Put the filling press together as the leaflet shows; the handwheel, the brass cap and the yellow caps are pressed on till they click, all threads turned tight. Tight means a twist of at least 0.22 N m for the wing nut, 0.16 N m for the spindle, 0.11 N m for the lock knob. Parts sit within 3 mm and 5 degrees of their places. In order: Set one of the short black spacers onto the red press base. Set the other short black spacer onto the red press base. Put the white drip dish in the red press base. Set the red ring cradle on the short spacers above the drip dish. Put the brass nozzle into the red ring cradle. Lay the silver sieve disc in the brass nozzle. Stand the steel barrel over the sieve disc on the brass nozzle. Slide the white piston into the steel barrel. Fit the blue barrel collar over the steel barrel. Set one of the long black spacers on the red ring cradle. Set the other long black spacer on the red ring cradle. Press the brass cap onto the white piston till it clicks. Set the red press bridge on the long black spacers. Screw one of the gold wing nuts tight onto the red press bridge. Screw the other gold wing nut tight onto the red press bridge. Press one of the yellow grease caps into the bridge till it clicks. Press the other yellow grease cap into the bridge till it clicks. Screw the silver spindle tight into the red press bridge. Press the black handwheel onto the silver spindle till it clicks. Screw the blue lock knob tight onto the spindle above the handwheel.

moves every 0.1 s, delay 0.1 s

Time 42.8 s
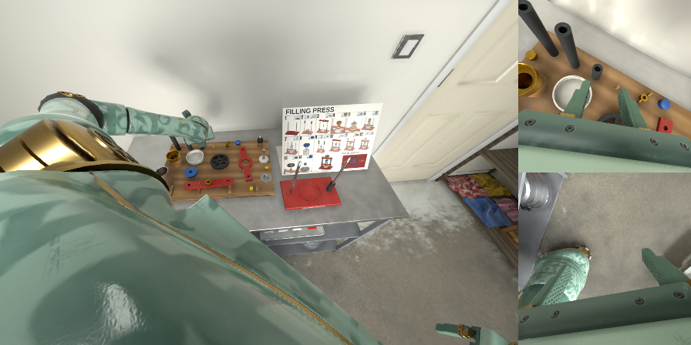C555 R632666222500600500576500435110e606574166 L426650402476579557592500539045e399561330 E540555

L495509504
hold
L501500499
hold
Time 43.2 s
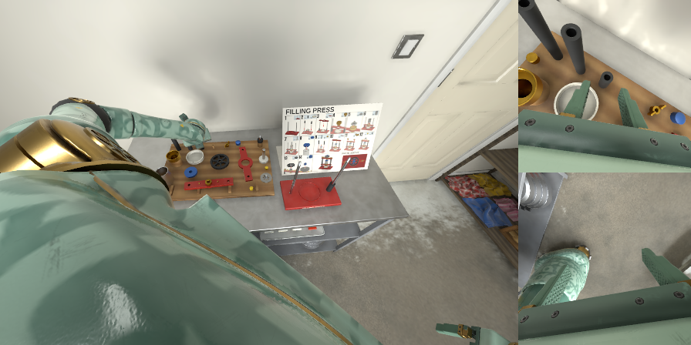C555 R631666222500600500576500435110e606574166 L425652403476578557592500539045e400563330 E540555

L500501501
L498508506
L497516511499500500500
L495520514
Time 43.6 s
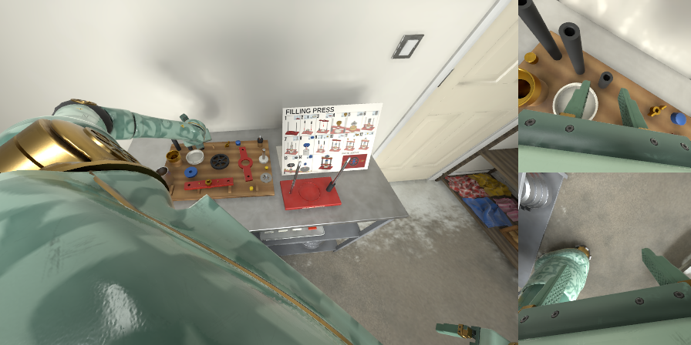C555 R631666222500600500576500435110e606574166 L424656406476579557592500539045e402567330 E540555

L494521515
L495516512
L497510508
L498505503
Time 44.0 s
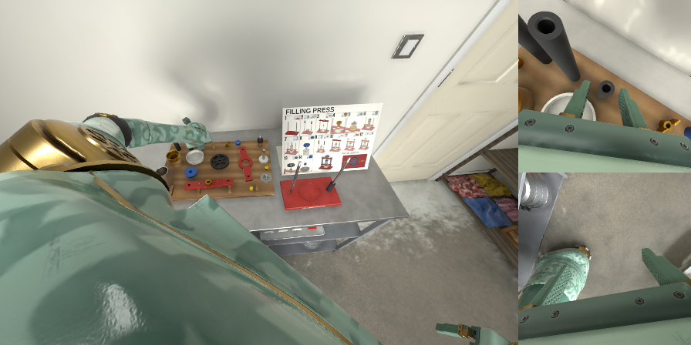C555 R631666222500600499576500435110e606574166 L422663411476579556592500539045e408574331 E540555

hold
hold
hold
L500500500501500500464
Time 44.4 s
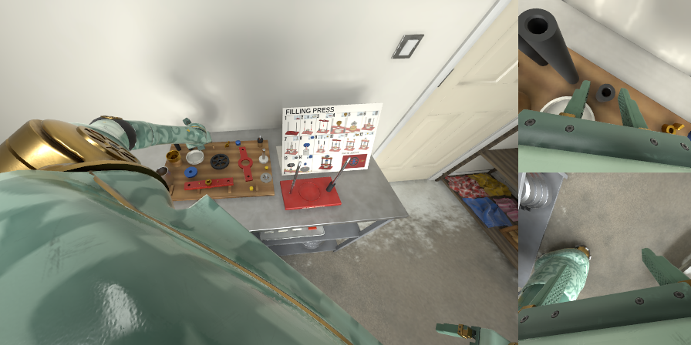C555 R631666222500600499576500435110e606574166 L422664411476579557592500539040e408574331 E540555

hold
L500500500500500500500
hold
hold
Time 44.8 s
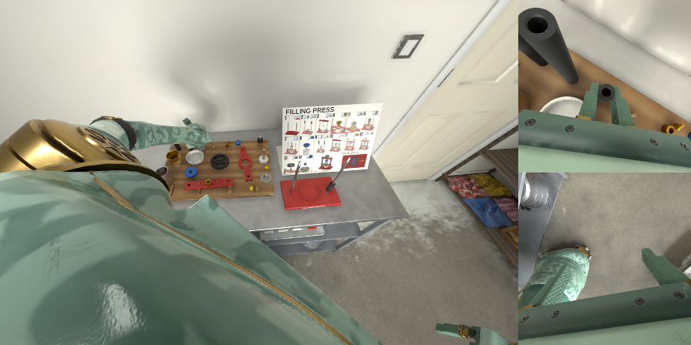C555 R631666222500600500576500435110e606574166 L422664411476579557592500539020e408575331 E540555

hold
hold
hold
L499500501
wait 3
L500490500
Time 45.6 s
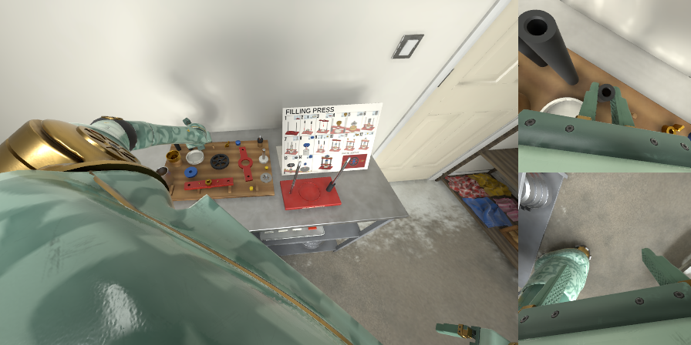C555 R631666222500600500576500435110e606574166 L422664412476579557592500539020e409575331 E540555

L501480499
L504477498500504500500
L508479496499509500500
L515481492499514500500
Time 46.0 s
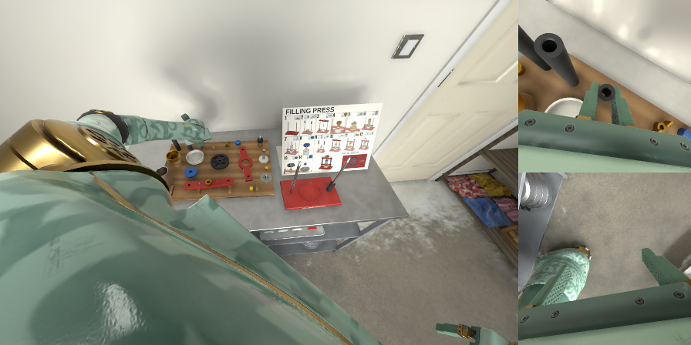C555 R631666222500600500576500435110e606574166 L424655411480579558594500533020e403567331 E540555

L520482488500517500500
L523483487500517500500
L524483486500517500500
L524484485500518500500
